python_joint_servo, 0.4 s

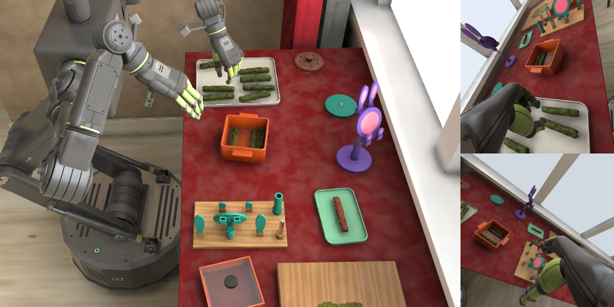R joints 126 76 -67 130 -76 109 -120, 299 -292 321, -1 1 -100, 100 -7 -1, 96, tips 15 -12 123, 21 106 124, 4 106 125, -13 107 122, -28 104 102. L joints 88 49 -86 127 72 -65 35, 396 86 83, -5 6 -100, -68 73 8, 13, tips 15 -27 124, 15 -67 125, 7 -43 72, -9 -40 65, -21 -39 60. Torso joints 321. Base. Camera 467 -1131 1142, -3 65 -76, 100 4 0
right.servo_j([2.206, 1.318, -1.169, 2.267, -1.330, 1.905, -2.101])
right.gripper.move(0.096)
right.move_thumb(0.015, -0.012, 0.123)
right.move_index(0.021, 0.106, 0.124)
right.move_middle(0.004, 0.106, 0.125)
right.move_ring(-0.013, 0.107, 0.122)
right.move_little(-0.028, 0.104, 0.102)
left.servo_j([1.532, 0.848, -1.498, 2.210, 1.263, -1.138, 0.607])
left.gripper.move(0.013)
left.move_thumb(0.015, -0.027, 0.124)
left.move_index(0.015, -0.067, 0.125)
left.move_middle(0.007, -0.043, 0.072)
left.move_ring(-0.009, -0.040, 0.065)
left.move_little(-0.021, -0.039, 0.060)
torso.move(0.321)
base.move(0.000, 0.000, 0.000)

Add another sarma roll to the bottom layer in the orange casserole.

right.servo_j([2.206, 1.317, -1.170, 2.268, -1.331, 1.906, -2.101])
left.servo_j([1.429, 1.271, -1.463, 2.209, 1.691, -0.964, -0.296])
left.move_middle(0.007, -0.043, 0.074)
left.move_ring(-0.009, -0.041, 0.066)
